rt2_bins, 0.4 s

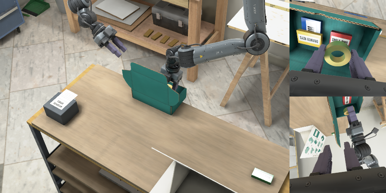R 366 -146 303, -4 82 -57, -100 -4 2, 30. L 281 48 104, 11 -13 -98, -4 99 -14, 54. Base. Camera 1332 777 1380, -53 -45 -72, -59 80 -6

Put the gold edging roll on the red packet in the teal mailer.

0 128 128 128 128 128 128 174 128 125 95 152 130 128 123 128 128 128
